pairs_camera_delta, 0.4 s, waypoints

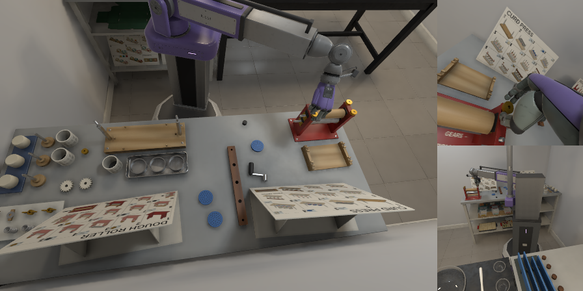R 395 -126 833, -8 42 90, -16 89 -43, 27, tips 16 25 122, 23 67 123, 6 68 123, -8 29 67, -17 30 58. Base. Camera 1705, 7 -43 -90

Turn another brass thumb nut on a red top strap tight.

position x=+1 y=-2 z=+1 rotation rx=+3.5 ry=-22.1 rz=-47.4 grip=+2 thumb thumb_x=-1 thumb_y=+0 thumb_z=+0 index index_x=+0 index_y=+2 index_z=+0 middle middle_x=+1 middle_y=+2 middle_z=+0 ring ring_x=-1 ring_y=+1 ring_z=+9 little little_x=-1 little_y=+2 little_z=+10 | base forward=+0 left=+0 turn_left=+0.0
